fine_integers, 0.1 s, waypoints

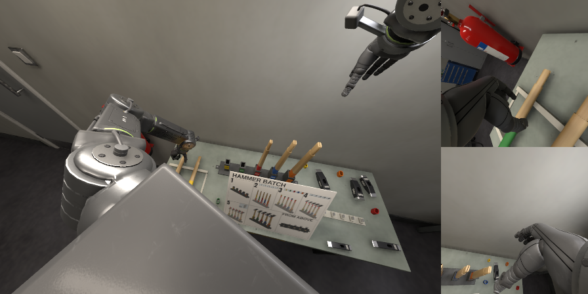R 569 7 627, 0 0 -100, 100 0 0, 81, tips 13 -10 103, 18 89 104, 3 90 105, -11 90 102, -24 88 86. L 295 482 100, -20 -22 -96, 25 -95 17, 27, tips 12 -12 104, 13 -67 105, 5 -37 62, -8 -34 56, -18 -33 50. Base. Head 39 55. Camera 110 47 833, 44 36 -82, 63 -78 0
56922,689,62666,-22215,-22214,35,8060,1252,-1035,10329,1775,8898,10428,330,8962,10528,-1055,8989,10218,-2367,8784,8577,29491,48239,10044,29048,3378,-3281,2712,1236,-1194,10434,1282,-6656,10547,533,-3677,6216,-827,-3398,5554,-1775,-3283,4974,0,0,0,6760,9649

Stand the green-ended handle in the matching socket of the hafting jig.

56900,678,62671,-22220,-22211,8,8060,1252,-1034,10329,1776,8898,10428,330,8961,10529,-1056,8989,10218,-2367,8783,8577,27262,49738,6772,28385,6076,-4518,2728,1245,-1215,10434,1278,-6586,10542,534,-3648,6199,-830,-3412,5520,-1754,-3275,4976,-19,32,0,6760,9649
